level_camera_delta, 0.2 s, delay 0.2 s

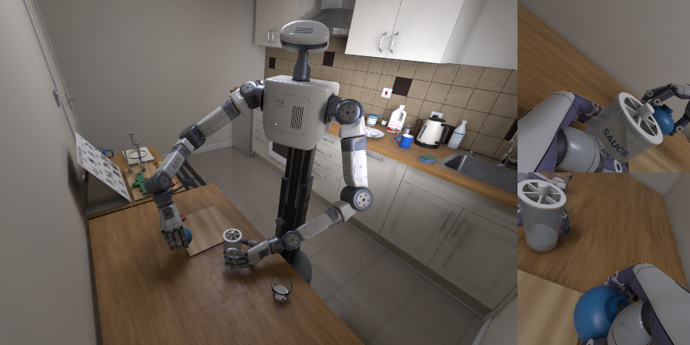R -264 682 662, 13 98 12, 44 5 -90, 73, tips 17 6 125, 21 94 127, 3 95 125, -13 91 122, -28 97 106. L -62 703 634, -88 24 41, 43 0 90, 60, tips 18 -12 128, 26 -88 129, 2 -87 132, -12 -104 121, -28 -102 103. Camera 1620, 2 50 87, 100 -5 0

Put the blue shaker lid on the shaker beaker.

R520457498496463500486t500549487i499477501m501476497r500494500l500495502 L500500500500500500485t503461493i499522500m499514499r500501500l500500500
